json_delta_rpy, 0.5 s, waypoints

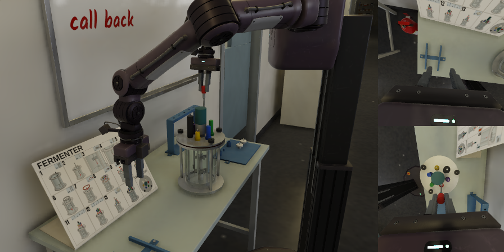R 378 -90 409, 4 12 -99, 94 -34 0, 16. L 537 349 239, 0 0 -100, -29 -96 0, 44. Base. Camera 252 1108 691, 15 -93 -34, -99 -15 -2

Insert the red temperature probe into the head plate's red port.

{"right": {"position": {"x": 0.1, "y": 0.9, "z": -98.8}, "grip": 0.00}, "left": {"position": {"x": 0.1, "y": 0.0, "z": 0.0}}}
